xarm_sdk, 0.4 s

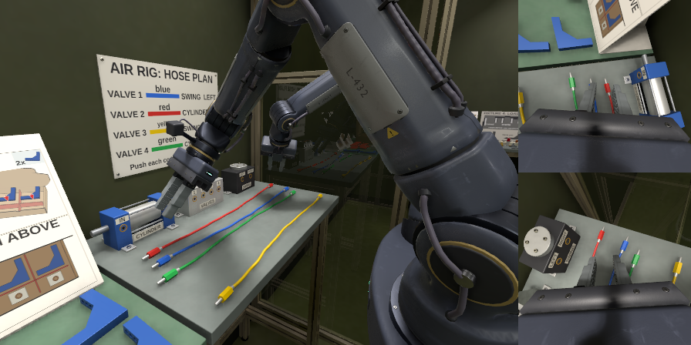R 550 -253 106, 35 -47 -81, -89 -44 -12, 28. L 557 213 115, 30 54 -79, 94 -29 16, 28. Base. Camera 140 531 320, 50 -83 -26, -85 -52 1
right.set_servo_cartesian([550.4, -253.3, 106.5, -171.2, -34.9, -68.8])
right.set_gripper_position(216)
left.set_servo_cartesian([556.9, 213.2, 114.8, 168.3, -36.2, 80.1])
left.set_gripper_position(213)
base.move(0.0, 0.0, 0.0)

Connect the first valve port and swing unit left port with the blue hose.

right.set_servo_cartesian([542.2, -261.7, 103.3, -176.8, -34.3, -81.8])
left.set_servo_cartesian([552.6, 193.3, 108.3, 175.9, -35.6, 86.4])
base.move(0.0, -0.1, 0.0)
